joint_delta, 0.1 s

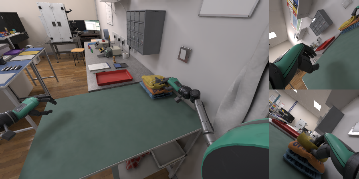R joints 10 26 33 84 85 -41 -63, 561 -518 989, 75 5 -66, 66 5 75, 2, tips 18 43 122, 22 61 127, 3 59 126, -13 52 121, -28 53 109. L joints 41 15 -6 59 91 -57 -76, 669 138 982, 43 -56 -71, -43 56 -71, 30, tips 15 -24 124, 21 -69 126, 4 -69 126, -13 -70 121, -28 -71 109. Torso joints 318. Base. Head -28 32. Camera 104 -42 1392, 72 -40 -57, -47 -88 3

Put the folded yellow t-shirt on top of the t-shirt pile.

R501495503496510499485498t501524488i498479492m501489495r500500500 L500500500500500500500501t500500501l500500500 E501500
